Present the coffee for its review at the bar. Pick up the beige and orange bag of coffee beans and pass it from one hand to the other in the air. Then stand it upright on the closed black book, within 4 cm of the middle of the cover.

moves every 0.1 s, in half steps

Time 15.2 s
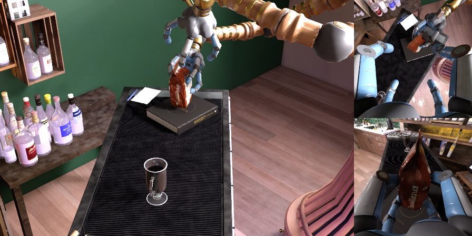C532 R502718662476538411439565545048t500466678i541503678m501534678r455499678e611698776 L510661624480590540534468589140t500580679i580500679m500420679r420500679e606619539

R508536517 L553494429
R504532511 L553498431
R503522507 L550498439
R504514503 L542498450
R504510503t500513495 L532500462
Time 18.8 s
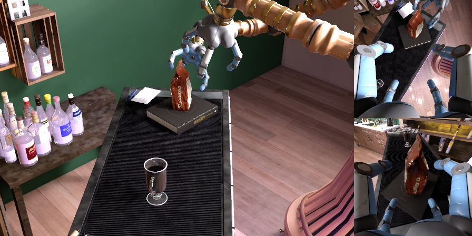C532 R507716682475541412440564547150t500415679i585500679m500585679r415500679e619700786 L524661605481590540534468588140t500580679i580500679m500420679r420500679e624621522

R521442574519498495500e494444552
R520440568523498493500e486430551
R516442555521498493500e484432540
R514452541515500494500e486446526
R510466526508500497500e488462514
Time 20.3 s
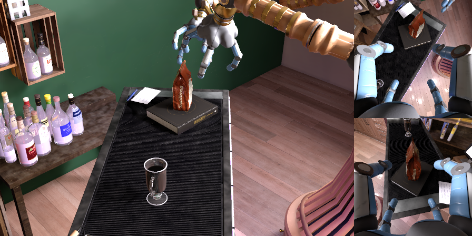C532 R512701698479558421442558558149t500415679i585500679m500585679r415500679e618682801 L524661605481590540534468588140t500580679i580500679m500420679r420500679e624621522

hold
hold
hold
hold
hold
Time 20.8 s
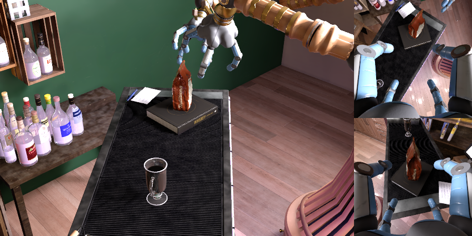C532 R512701698479558421442558558149t500415679i585500679m500585679r415500679e618682801 L524661605481590540534468588140t500580679i580500679m500420679r420500679e624621522

hold
hold
hold
hold
hold
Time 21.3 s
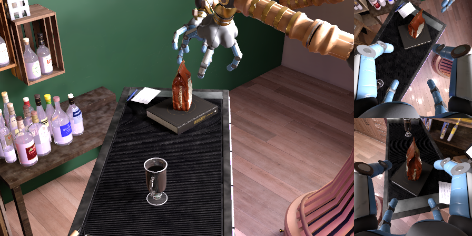C532 R512701698479558421442558558149t500415679i585500679m500585679r415500679e618682801 L524661605481590540534468588140t500580679i580500679m500420679r420500679e624621522

hold
hold
hold
hold
hold
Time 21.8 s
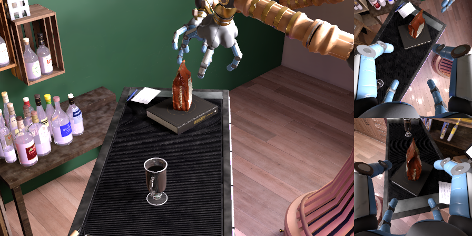C532 R512701698479558421442558558149t500415679i585500679m500585679r415500679e618682801 L524661605481590540534468588140t500580679i580500679m500420679r420500679e624621522

done
